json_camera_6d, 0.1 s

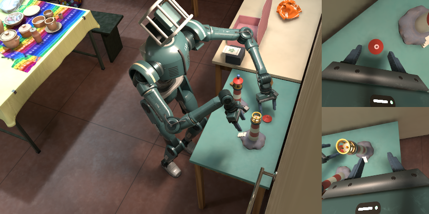R 423 88 1731, 50 66 56, -37 75 -55, 67. L 652 18 2008, 22 88 43, -96 27 -6, 76. Base. Camera 1713, -13 -63 -77
{"right": {"position": [0.423, 0.088, 1.731], "rotation": [0.782, -0.073, -0.619, -0.367, 0.748, -0.552], "gripper": 0.067}, "left": {"position": [0.652, 0.018, 2.008], "rotation": [0.172, 0.396, -0.902, -0.960, 0.273, -0.063], "gripper": 0.076}, "base": [0.000, 0.000, 0.000]}

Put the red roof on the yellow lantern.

{"right": {"position": [0.392, 0.124, 1.721], "rotation": [0.783, -0.071, -0.618, -0.368, 0.748, -0.552], "gripper": 0.067}, "left": {"position": [0.650, 0.024, 2.012], "rotation": [0.171, 0.396, -0.902, -0.960, 0.273, -0.062], "gripper": 0.076}, "base": [0.000, 0.000, 0.000]}
